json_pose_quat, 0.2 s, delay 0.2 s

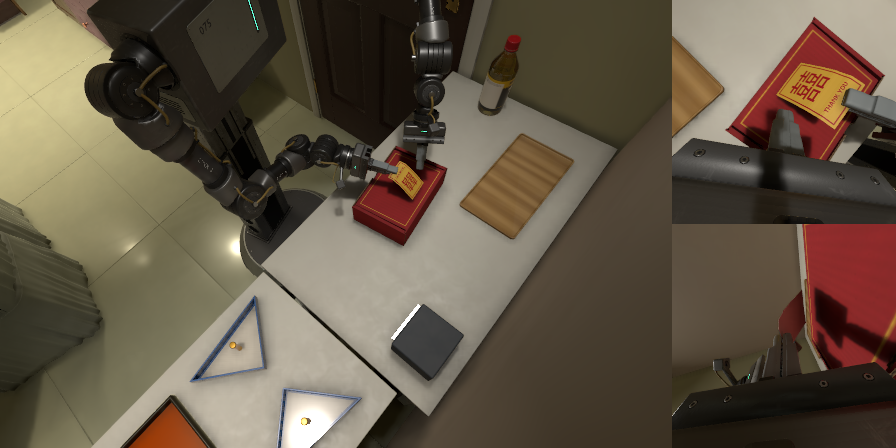R 513 49 123, 98 17 -13, -13 1 -99, 0. L 570 111 108, 17 -47 -86, -94 -34 0, 0. Base. Camera 739 -523 1005, -30 35 -89, 87 47 -10
{"right": {"position": [0.513, 0.049, 0.123], "rotation": [0.513, -0.567, 0.493, -0.415], "gripper": 0.000}, "left": {"position": [0.570, 0.111, 0.108], "rotation": [0.149, 0.789, -0.557, 0.214], "gripper": 0.000}, "base": [0.000, 0.000, 0.000]}

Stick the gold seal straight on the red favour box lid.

{"right": {"position": [0.533, 0.046, 0.130], "rotation": [0.515, -0.570, 0.491, -0.412]}}
